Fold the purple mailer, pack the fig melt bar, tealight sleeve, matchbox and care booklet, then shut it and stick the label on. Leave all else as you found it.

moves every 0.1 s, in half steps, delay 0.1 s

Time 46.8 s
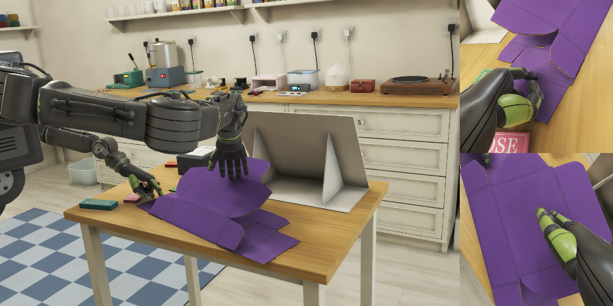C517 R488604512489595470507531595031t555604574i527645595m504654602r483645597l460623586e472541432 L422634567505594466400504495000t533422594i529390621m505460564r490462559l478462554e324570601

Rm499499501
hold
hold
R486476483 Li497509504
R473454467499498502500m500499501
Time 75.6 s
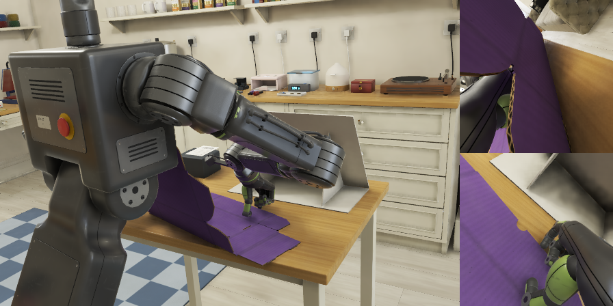C517 R507635536495600491550510586032t516516607i515583609m506544574r490540566l478539560e537570454 L459637537543590495437533570000t533422595i529390621m505460564r490462559l478462554e359567560

R497496495i501492499
R495496496500498500500
R495496496i501491498
hold
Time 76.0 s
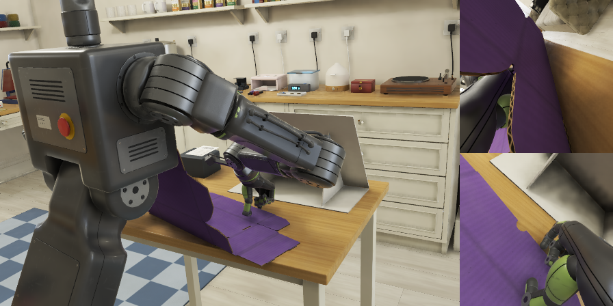C517 R507635536496599491550510586031t516516607i515581609m506544574r490540566l478539560e537570454 L459637537543590495437534570000t533422595i530390621m505460564r490462559l478462554e359567560

Ri501491497 Li500513504
hold
R494496495i501491497
R494492495
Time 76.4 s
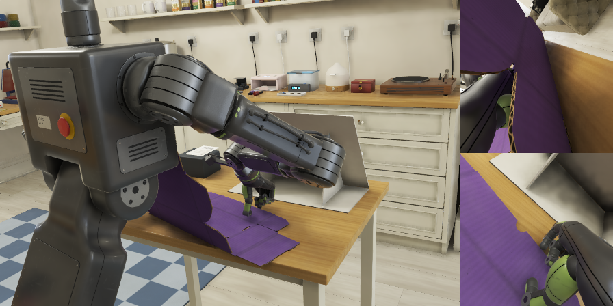C517 R507635536496599491550510586030t516516607i516579608m506544574r490540566l478539560e537570454 L459637537542590495438534571000t533422595i530390621m505460564r490462559l478462554e359567560

R493492496i501492497 Li498514504
R493494496
Ri501492497
hold
